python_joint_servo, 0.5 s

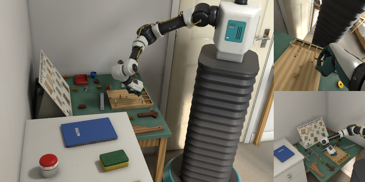R joints -17 62 94 88 -105 -107, 163 -482 78, -29 -14 -95, -44 90 0, 0, tips 18 37 106, 19 53 108, 6 43 68, -10 41 61, -21 40 55. Torso joints 429. Base. Camera 1682 -74 978, -84 -22 -49, -28 96 6
arm.servo_j([-0.295, 1.075, 1.632, 1.544, -1.826, -1.861])
arm.gripper.move(0.000)
arm.move_thumb(0.018, 0.037, 0.106)
arm.move_index(0.019, 0.053, 0.108)
arm.move_middle(0.006, 0.043, 0.068)
arm.move_ring(-0.010, 0.041, 0.061)
arm.move_little(-0.021, 0.040, 0.055)
torso.move(0.429)
base.move(0.000, 0.000, 0.000)

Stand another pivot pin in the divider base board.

arm.servo_j([-0.279, 1.043, 1.611, 1.510, -1.844, -1.873])
arm.move_thumb(0.018, 0.038, 0.105)
arm.move_index(0.019, 0.051, 0.107)
arm.move_middle(0.006, 0.043, 0.069)
torso.move(0.453)
